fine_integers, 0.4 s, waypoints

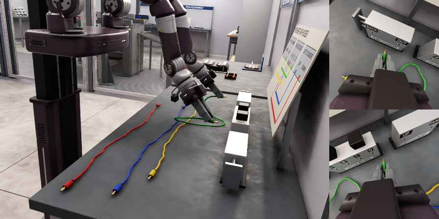R 566 -96 94, 67 -18 -72, -26 -97 0, 13. L 567 232 93, 67 18 -72, 25 -97 -1, 13. Base. Camera 674 -1047 449, -26 91 -34, 95 30 6
56624,-9579,9355,28027,-3709,11286,1275,56667,23226,9264,-27982,-3507,-11303,1277,0,0,0

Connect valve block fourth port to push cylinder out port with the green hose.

58980,-7752,7209,29113,-317,11709,17,58899,20022,7088,-29070,-255,-11657,0,21,-22,2
